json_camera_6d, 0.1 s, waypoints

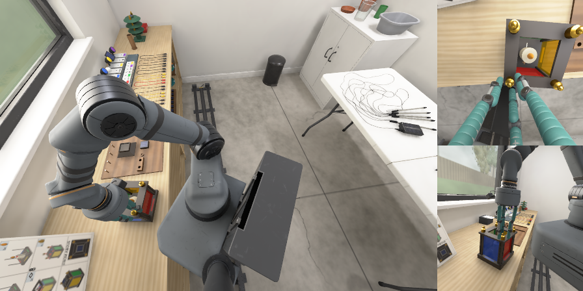R -331 257 614, 1 53 85, -72 -58 37, 33. Base. Camera 838, 0 -53 -85
{"arm": {"position": [-0.331, 0.257, 0.614], "rotation": [-0.689, 0.618, -0.380, -0.725, -0.580, 0.372], "gripper": 0.033}, "base": [0.000, 0.000, 0.000]}

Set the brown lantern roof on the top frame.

{"arm": {"position": [-0.331, 0.250, 0.603], "rotation": [-0.682, 0.623, -0.383, -0.731, -0.576, 0.365], "gripper": 0.033}, "base": [0.000, 0.000, 0.000]}
